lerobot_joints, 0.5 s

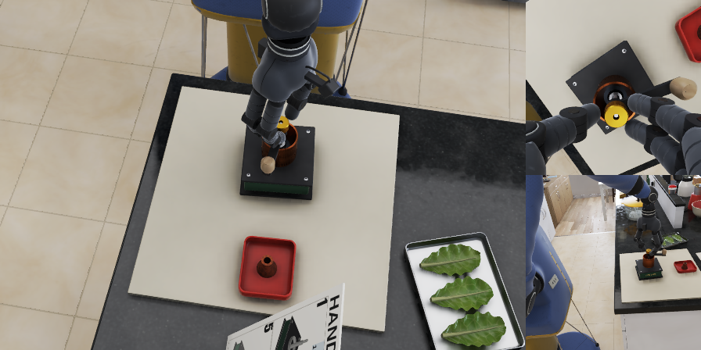R joints 158 2 -136 111 -28 51 -129, 617 75 155, 0 -1 -100, 85 -53 0, 27, tips 0 -25 177, 15 25 178, -15 24 178. Torso joints 482. Camera 1299 131 1122, -51 -6 -86, -15 99 2
{"j1.pos": 157.8, "j2.pos": 2.4, "j3.pos": -136.4, "j4.pos": 110.8, "j5.pos": -28.0, "j6.pos": 51.2, "j7.pos": -129.4, "grip.pos": 18, "thumb_x.pos": 0.0, "thumb_y.pos": -25.4, "thumb_z.pos": 176.8, "index_x.pos": 15.2, "index_y.pos": 24.5, "index_z.pos": 178.2, "middle_x.pos": -15.2, "middle_y.pos": 24.0, "middle_z.pos": 178.3, "t1.pos": 482.4}

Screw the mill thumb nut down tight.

{"j1.pos": 160.0, "j2.pos": 0.3, "j3.pos": -139.9, "j4.pos": 111.1, "j5.pos": -22.1, "j6.pos": 51.7, "j7.pos": -156.4, "grip.pos": 18, "thumb_x.pos": 0.0, "thumb_y.pos": -25.7, "thumb_z.pos": 176.8, "index_x.pos": 15.2, "index_y.pos": 24.9, "index_z.pos": 178.1, "middle_x.pos": -15.2, "middle_y.pos": 24.7, "middle_z.pos": 178.4, "t1.pos": 482.4}
